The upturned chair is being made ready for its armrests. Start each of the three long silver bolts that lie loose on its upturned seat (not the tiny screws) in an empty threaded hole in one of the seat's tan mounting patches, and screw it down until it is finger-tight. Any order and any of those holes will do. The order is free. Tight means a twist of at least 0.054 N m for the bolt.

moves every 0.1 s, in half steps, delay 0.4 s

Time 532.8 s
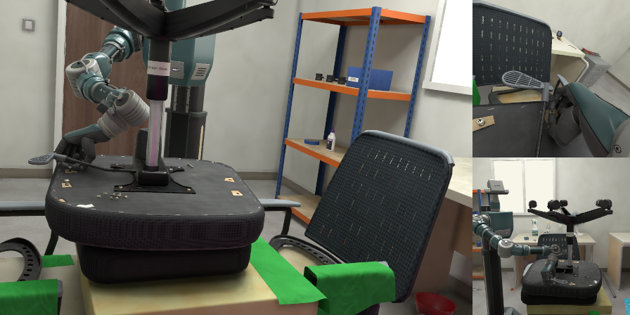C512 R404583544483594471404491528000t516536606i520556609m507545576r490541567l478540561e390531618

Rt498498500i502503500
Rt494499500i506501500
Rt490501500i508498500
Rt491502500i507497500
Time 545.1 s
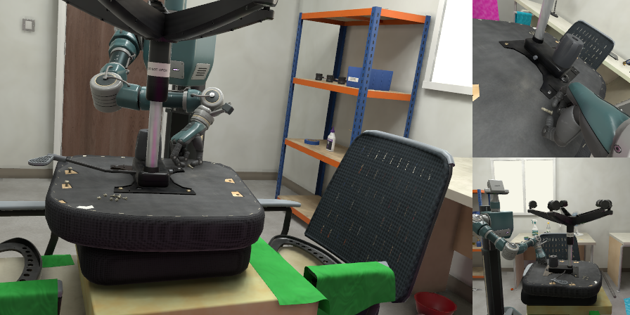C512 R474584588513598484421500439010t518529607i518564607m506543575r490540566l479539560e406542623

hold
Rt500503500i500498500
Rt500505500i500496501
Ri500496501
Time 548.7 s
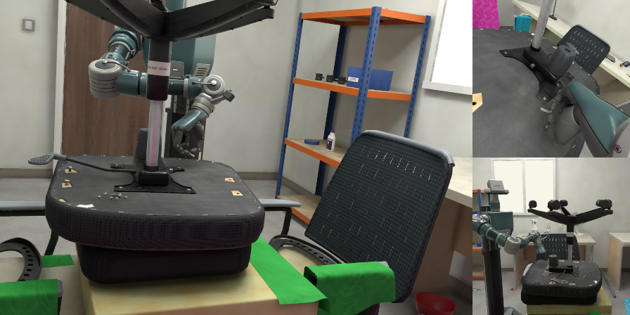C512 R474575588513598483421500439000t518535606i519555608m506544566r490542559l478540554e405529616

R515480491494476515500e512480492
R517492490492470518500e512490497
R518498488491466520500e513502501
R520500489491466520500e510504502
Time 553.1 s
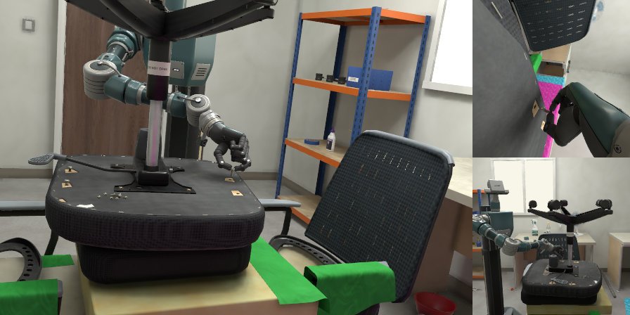C512 R506576559505561421600500507000t518535606i519555608m507544566r490542559l478540554e401531617

hold
R500500504t500502500
R500502506m500500501e497514507
R498504510r500500501e496526514
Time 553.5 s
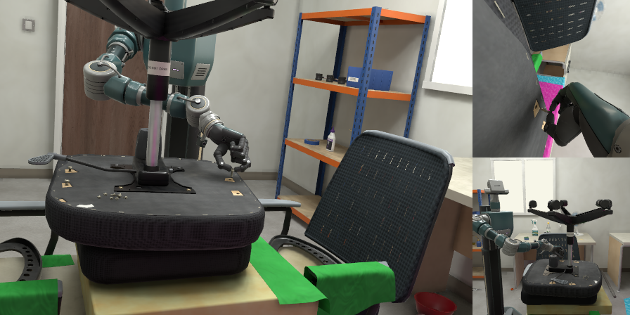C512 R506576560505561421600500507000t517535606i519555608m507544566r490542559l478540554e401531617

R498506510l500500501e496526514
R500508506m500500501e499522513
R500508504e500520511
R499508502e502518512
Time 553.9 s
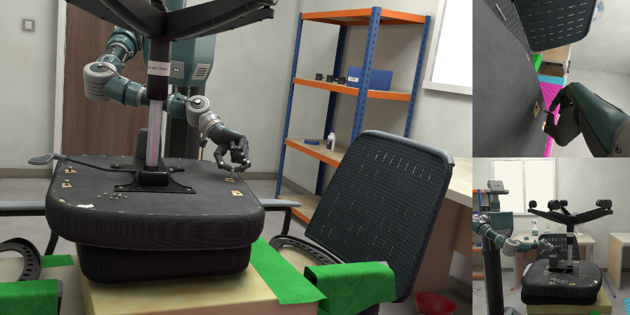C512 R506576560506561421600500507000t517535607i519554608m507544567r490542559l478540554e401534618

R499506502e502518510
hold
hold
hold
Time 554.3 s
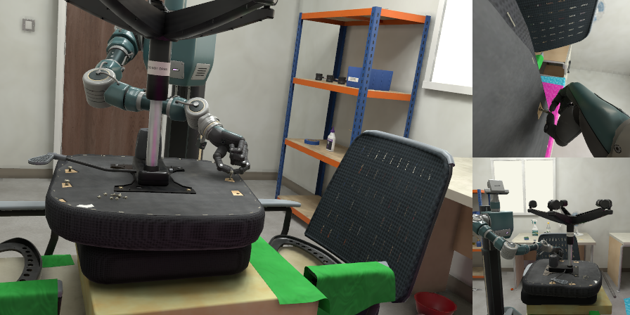C512 R506578561506561421600500507000t517535607i519554608m507544568r490542560l478540555e401538621

hold
R501500503e502506505
R503500503e503512508
Re502516510
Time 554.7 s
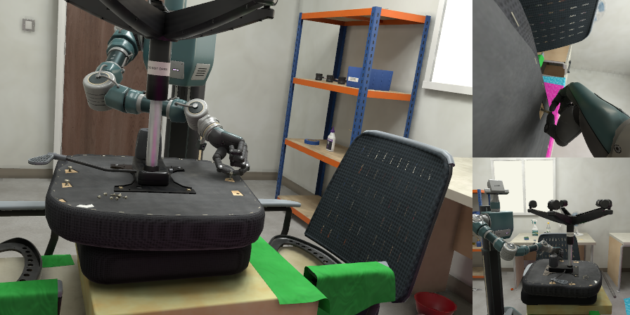C512 R506579561505561421600500507000t517535607i519554608m507544568r490542560l478540555e401540622

R502500501
hold
R499500502
hold
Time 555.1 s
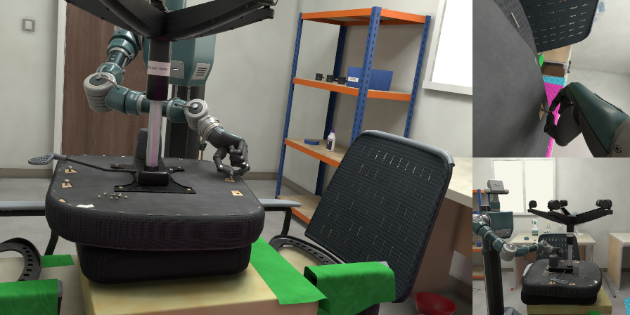C512 R506579561506561421600500507000t517535607i519554608m507544568r490542560l478540555e402542623

Rt501503498l501500500
Re500506504
R500500504
R499500508e499516513
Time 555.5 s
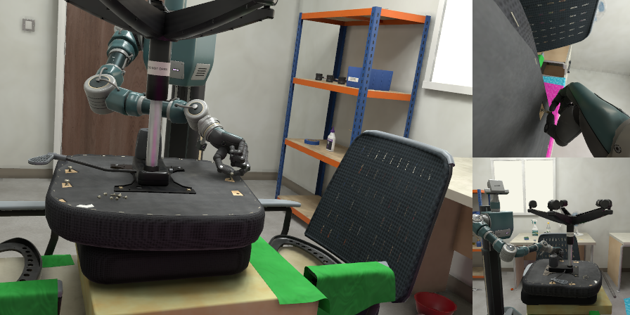C512 R506579561506561421600500507000t517535607i519554608m507544568r490542560l478540555e402542623

R498500510e498520514
R498500510e498520514
R499500508e498512510
R499500508
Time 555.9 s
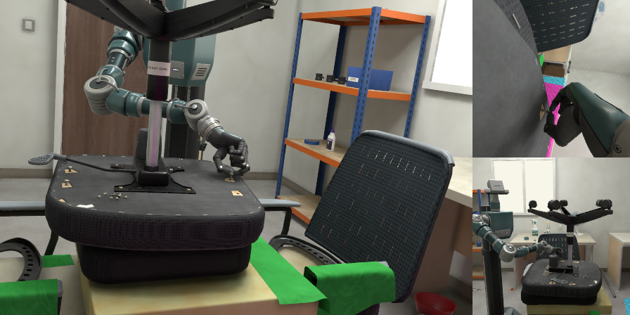C512 R506579562506562421600500507000t517535606i519554608m507544568r490542560l479540555e402544624

hold
R500502504
hold
hold
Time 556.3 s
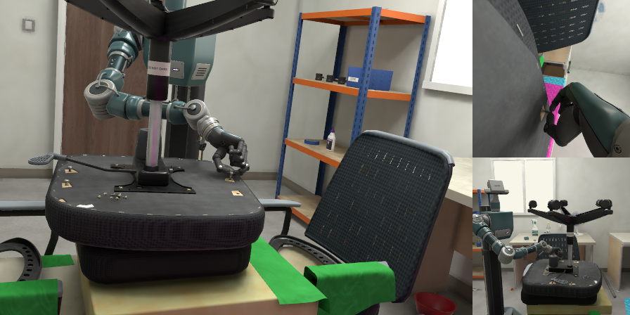C512 R506579563506561421600500507000t517535606i519554608m507544568r490542560l479540555e402547627

hold
R501502503
hold
hold
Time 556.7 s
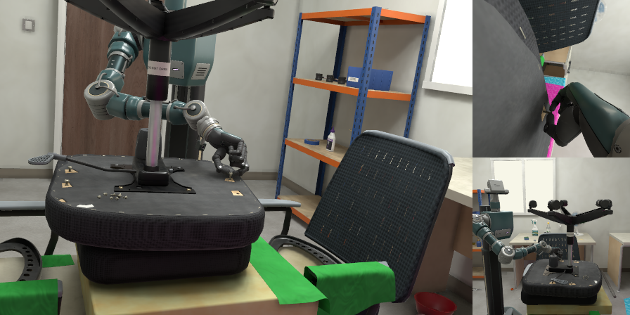C512 R506579563506561421600500507000t517535606i519554608m507544568r490542560l479540555e402547627

hold
hold
R500502504
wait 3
Rt500501499i500499499
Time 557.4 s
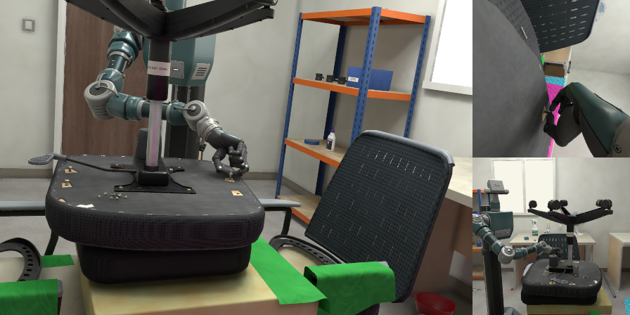C512 R506580563506561421600500507000t517535606i519554608m507544568r490542560l479540555e402547627

R499500502t501500500i500499500
Rt500499500i500501500
Rt500498500i500502500
Rt500497500i500503500
Rt500496500i499505500m500500501r500500501
Rt500495500i499509500m500499503r500499503l500500502
Rt500497500m500499504r500498503l500498503
R501500503t500499500r500498503
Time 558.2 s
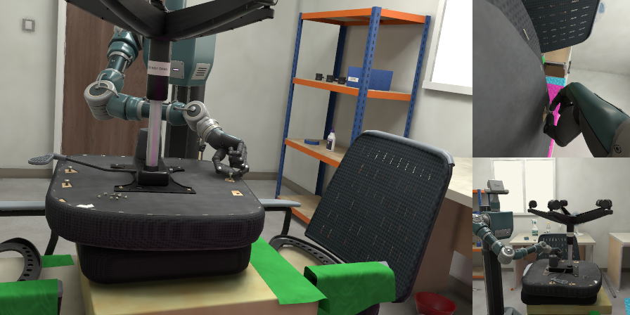C512 R506580564506562421600500507003t517533606i519556608m507544568r490542560l479540555e402547627

Rm500500503r500500502l500499502
Rr500500502
Rt500501500m500500502l501500501
Rl501500501
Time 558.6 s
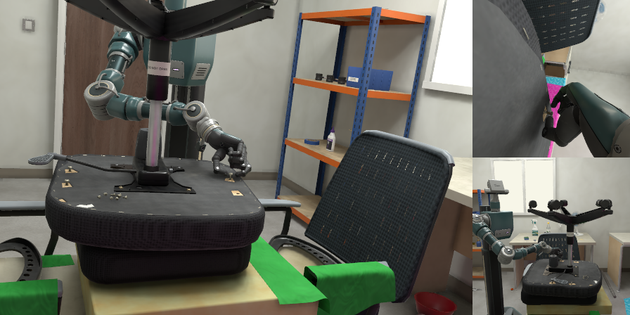C512 R506580564506561421600500507011t517528606i518565608m507543572r490540564l478538557e402547627

Rr500500501
hold
R500498500503502499500
R500498500510506496500
R501500498518512493500
R501502498525518491500
R499500497528520490500
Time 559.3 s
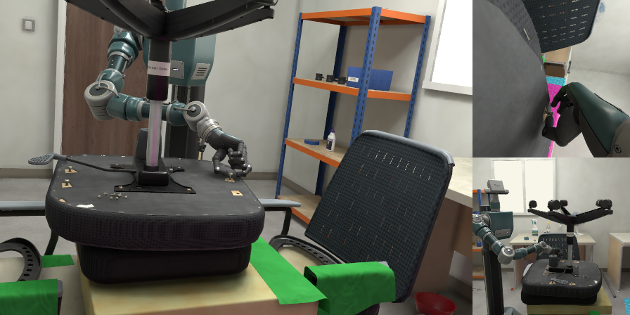C512 R506580563505562422600500506010t517529606i518565608m507543574r490540566l479538559e402547627

R499500497531520489500
R499500497531520489500e513496495
R500502500531520489500e510484487
R498500499530520491500e503476482
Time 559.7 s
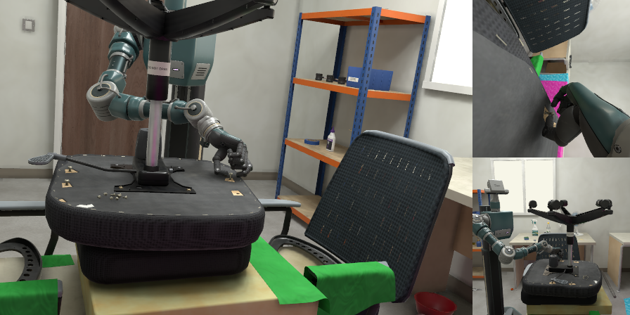C512 R505581563501575434599492493010t517529606i518565608m507543574r490540566l479538559e404548627

R498500499531520489500e504472480
R499502497529520488500e506480485
R499502497529520488500e507484490
R498502499531520489500e505482487
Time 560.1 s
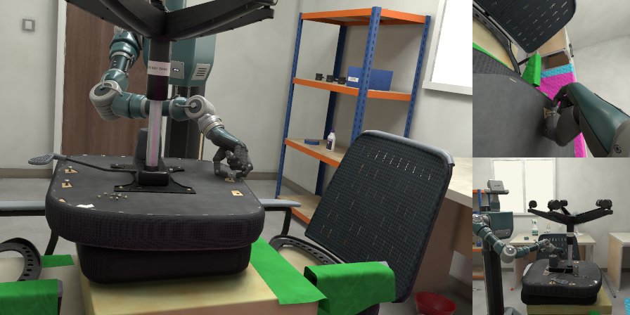C512 R505582563500587450597488479010t517529606i518565608m507543574r490540566l479538559e406545625

R498502499531520489500e504476484
R498502499530520491500e504474484
R498502499530520491500e505480489
R499502502526518489500
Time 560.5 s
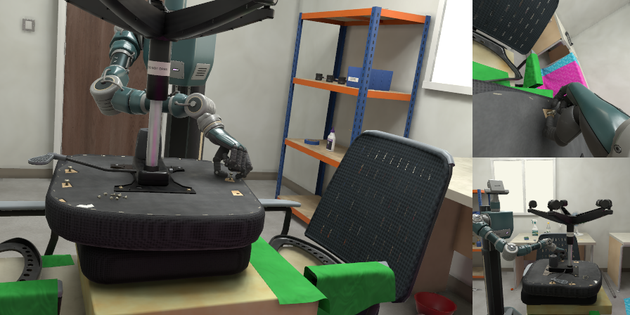C512 R505583564501595470592487463010t517529606i518565608m507543574r490540566l479538559e407541623

R499502502519514491500e500492496
R499502502512508497500
hold
R499500502
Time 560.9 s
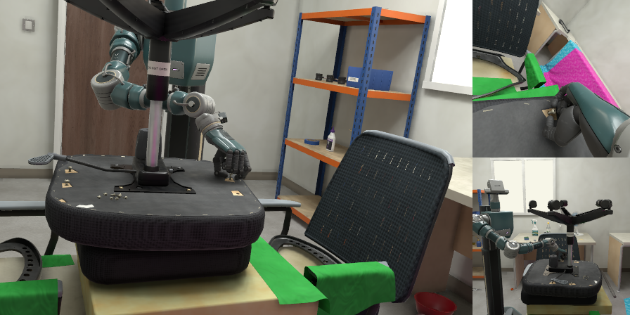C512 R505583564506599490585490448010t517529606i518565608m507543574r490540566l479538559e408538620

hold
Rt501500500
hold
hold
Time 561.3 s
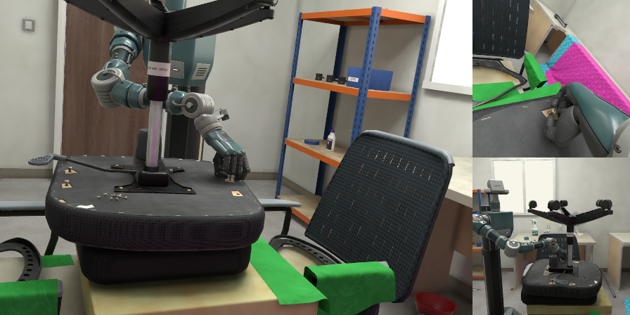C512 R505584564507600495583491445010t517530606i518565608m507543574r490540566l479538559e409537620

R500492500t500499501
R500486500
R500486500
hold
hold
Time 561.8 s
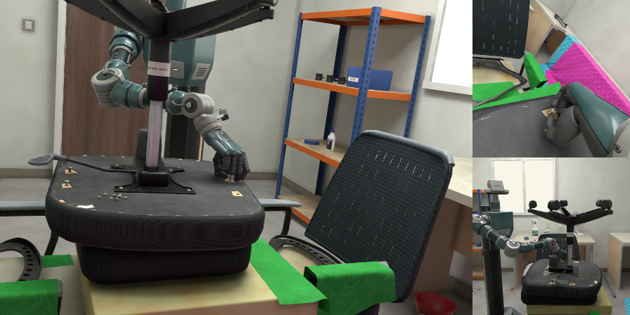C512 R505583564507600495583492445009t518530606i518565608m507543574r490540566l479538559e408536620

hold
R501500498
R502500496
hold
R502498501
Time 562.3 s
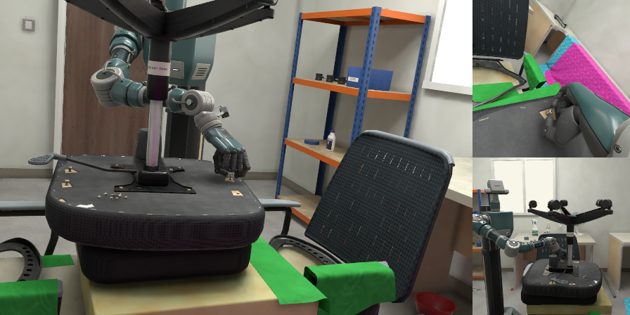C512 R505582564507600495583491445010t518529607i518565608m507543574r490540566l479538559e408536619

Rt500500499
hold
hold
Rt500505500i501494499
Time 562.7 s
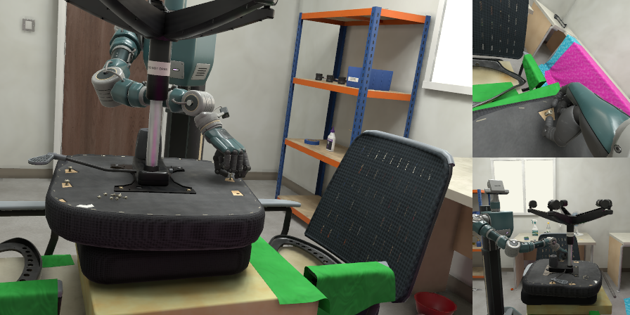C512 R505582563507600495583491445010t518529607i518565608m507543574r490540566l479538559e409536619

hold
Ri500495500
Rt500497500i500495500
Rt500497500
Ri501495500
Ri501495500
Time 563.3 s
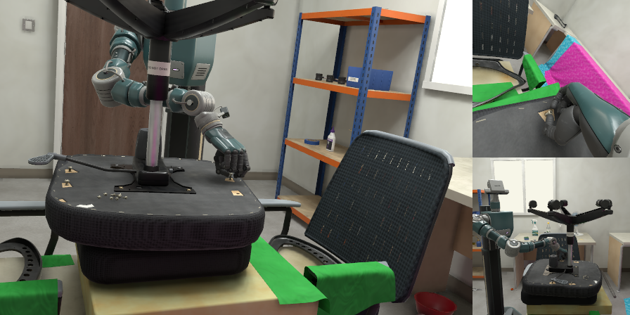C512 R505582563507600495583491445004t518532607i519560608m507543574r490540566l479538559e409535619

Ri501495500
Rt500503499i500499499l500501500
Rt500504499i500499498m500500497r500500497l500501498
Ri500499498
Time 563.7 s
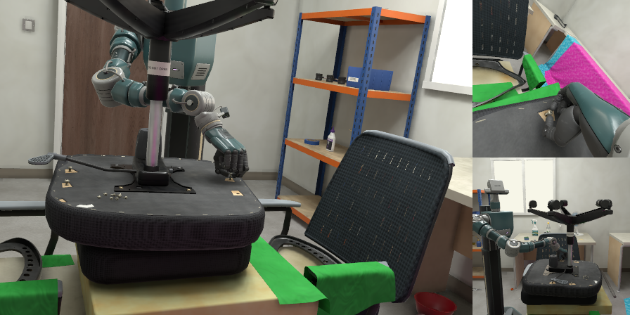C512 R505582563507600495583491445004t518529607i519554608m507543574r490540566l479538559e409535619

Ri500498499m500500497r500500497l500500497
Rt500502499i500497499m500500497r500500497
Rm500500497l500501498
Rr500501498
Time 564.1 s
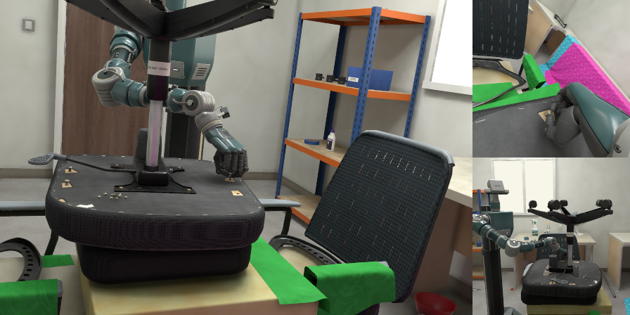C512 R505582563507600495583491445001t518532606i519553607m507543572r490540564l479539558e409535619

Rm500501498l500501498
Rr500501499
Rr500501499
hold
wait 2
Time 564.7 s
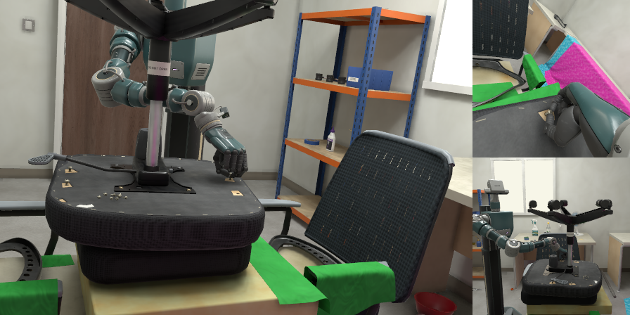C512 R505582563507600495583491445001t518533606i519553608m507544567r490542560l478541554e409536619

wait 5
Ri500500499m500500501r500500501l500500501
Rt500498500i500504500m500500502r500500502l500500502
Rt499498500i501505500m500500503r500500503
Rt497498500i504503500m500500503r500500503l500499502
Rt494500500i506500500m500500503
Rt493502500i507497500r500500502l501500502
Ri504497500m500500502
Rt498503500i500496500r500500502
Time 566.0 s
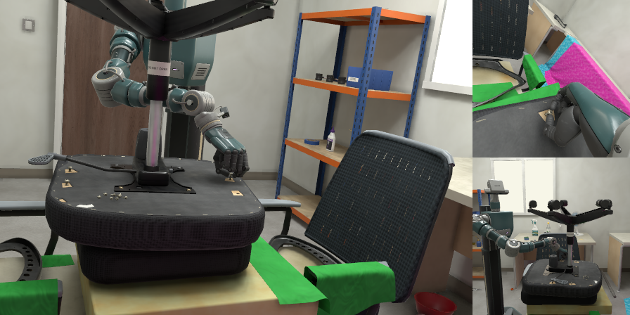C512 R505582563507600495583491445005t517531606i520558608m507544570r490541563l478540556e409536619

Rt502505499i497494499l500500501
Rt504506498i496493498m500501501
Rt504504499
hold
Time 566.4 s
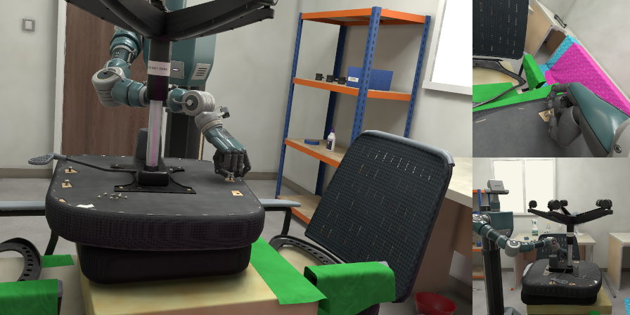C512 R505582563507600495583491445001t510533606i526554608m507544573r490541565l479540558e409535619

Rt503502499i497497498l500500501
Rt504502499m500500501
Rt505502499i497497498r500500501
Rt505502499i498497498
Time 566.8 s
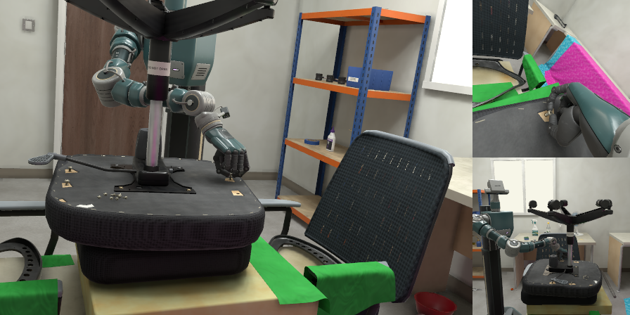C512 R506582563507600495583491445000t512536606i524551608m507545574r490541566l479540558e409535619

Rt505502499i498497498
hold
Rt504503498
Rt502498500i499502500
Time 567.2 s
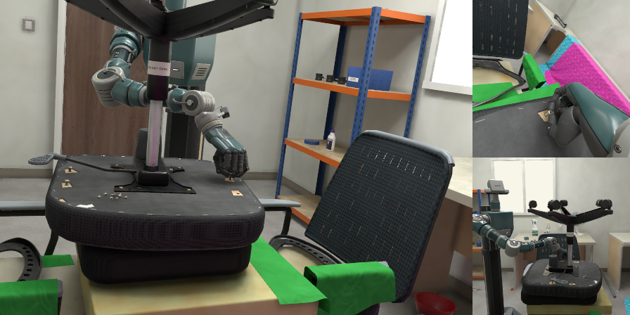C512 R505582563507600495583491445000t515535606i521552608m507545575r490541566l478540559e409535619

Rt502497500i499505500
Rt502496500i499505500
R501500503t500498500i502504500
Rt495499500i505501500
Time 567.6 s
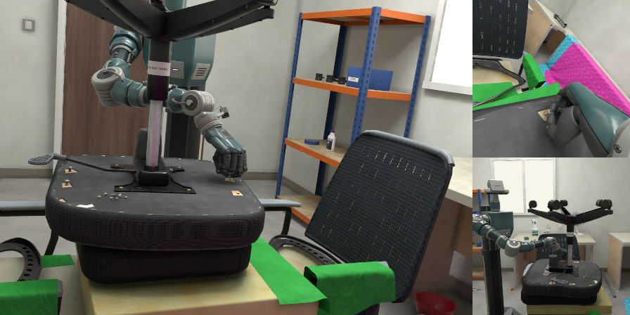C512 R505582563507600495583492445000t517534606i519553608m507545575r490541566l478540559e409535619

Rt492501500i508498500
R499498502t492502500i506497500
Rt496503499i502496499
R499498502t501504499i499495499
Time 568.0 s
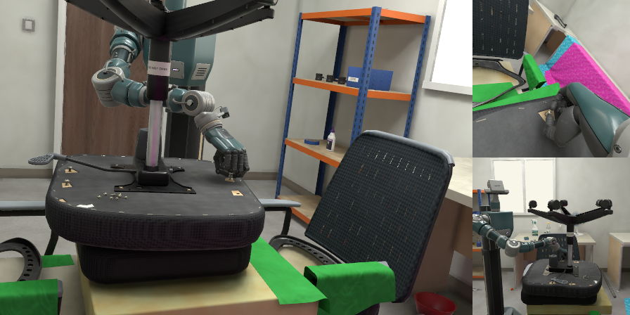C512 R505582563507600495583491445006t517531606i521558608m507545575r490541566l478540559e409536619

Rt504506499i497493498
Rt505505500i497494499
hold
Rt503502499i497497498
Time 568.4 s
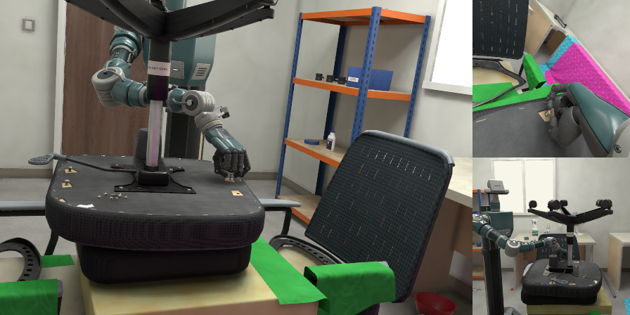C512 R505582563507600495583491445000t510534606i526553607m507545575r490541566l478540559e409536619

Rt504502499
Ri496497497
Rt505502499
Ri497497498
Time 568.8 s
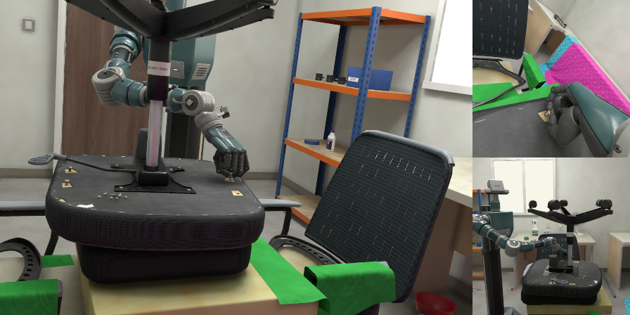C512 R505582563507600495583491445000t512536607i525551608m507545575r490541566l478540559e409535619

Rt504503498
Rt504503498
Rt502498500i499501500
Rt502497500i499504500
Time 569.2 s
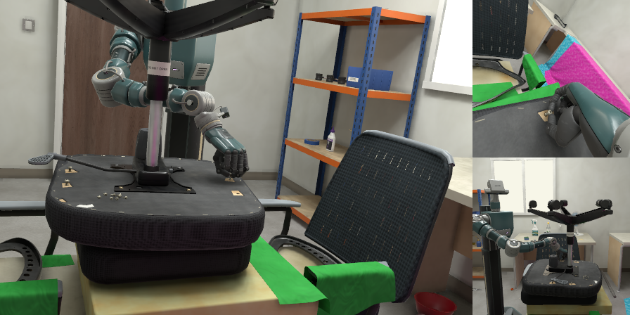C512 R505582563507600495583492445000t515535607i521552608m507545575r490541566l478540559e409535619

Rt502496500i499505500
Rt501498500i501504500
Rt497499500i504502500
Rt493501500i507499500
